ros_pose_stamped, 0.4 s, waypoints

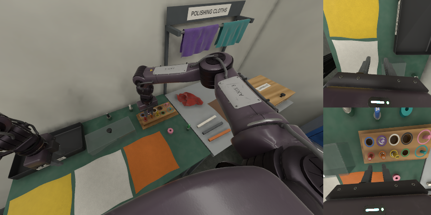R 559 -120 116, 0 0 -100, 10 -99 0, 28. L 434 320 171, 0 0 -100, 100 1 0, 39. Base. Camera 129 -27 677, 61 -25 -75, -38 -92 0
right_pose: {position: {x: 0.5589, y: -0.1201, z: 0.1164}, orientation: {x: 0.999, y: 0.052, z: 0.001, w: 0.001}}
right_gripper: {position: 0.0276}
left_pose: {position: {x: 0.4339, y: 0.3195, z: 0.1712}, orientation: {x: -0.704, y: -0.711, z: 0.002, w: 0.000}}
left_gripper: {position: 0.0388}
base: {forward: 0.0000, left: 0.0000, turn_left: 0.000}

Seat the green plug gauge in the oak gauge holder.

right_pose: {position: {x: 0.4720, y: -0.2549, z: 0.1171}, orientation: {x: 0.999, y: 0.052, z: 0.002, w: 0.001}}
right_gripper: {position: 0.0306}
left_pose: {position: {x: 0.4338, y: 0.3186, z: 0.1716}, orientation: {x: -0.704, y: -0.711, z: 0.001, w: 0.000}}
